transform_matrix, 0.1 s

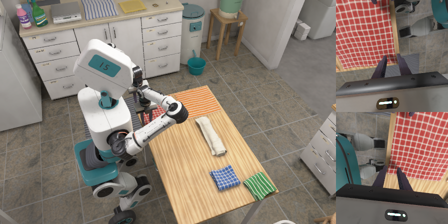R 274 24 847, 0 0 -100, 99 -12 0, 37. L 297 196 847, 0 0 -100, -99 12 0, 37. Base. Camera -67 -938 2077, 30 59 -75, 89 -45 1
right matrix: 0.116 0.993 -0.001 0.274 0.993 -0.116 0.002 0.024 0.001 -0.001 -1.000 0.847; gripper: 0.037
left matrix: -0.119 -0.993 0.004 0.297 -0.993 0.119 -0.003 0.196 0.002 -0.004 -1.000 0.847; gripper: 0.037
base: 0.000 0.000 0.000

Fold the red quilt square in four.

right matrix: 0.113 0.994 -0.002 0.274 0.994 -0.113 0.003 0.025 0.003 -0.003 -1.000 0.836
left matrix: -0.119 -0.993 0.004 0.297 -0.993 0.119 -0.003 0.197 0.002 -0.004 -1.000 0.837
